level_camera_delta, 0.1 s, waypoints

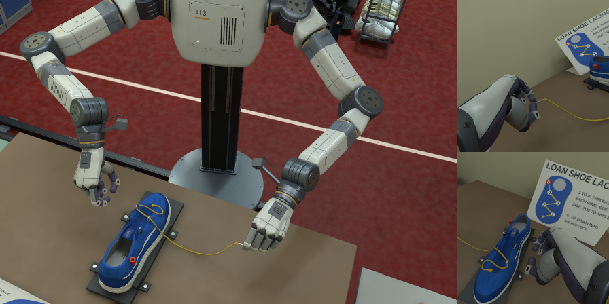R -257 932 639, 37 92 -14, -35 0 -94, 5, tips 17 33 106, 18 61 108, 6 43 74, -10 40 66, -21 39 59. L 80 932 500, -42 80 -42, 32 57 76, 0, tips 18 -37 106, 20 -52 108, 7 -44 66, -10 -42 59, -22 -41 53. Base. Camera 1945, 3 76 65, 100 -4 0

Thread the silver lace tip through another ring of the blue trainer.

R500499500500500500501t500500500i500500500m500500500r500500500l501500499 L418499523506500504500t500497499i500503498m500500500r500500500l500500500 B500500500
